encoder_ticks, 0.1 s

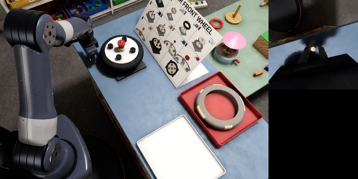R joints -49 46 80 0 54 48, 384 372 17, -1 0 -100, -1 100 0, 34. Torso joints 412. Base. Camera 249 -266 843, 24 41 -88, 86 -51 0
1493,2567,2963,2052,2666,2597,34,412,0,0,2048

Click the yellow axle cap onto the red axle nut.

1492,2570,2963,2052,2663,2597,34,412,0,0,2048
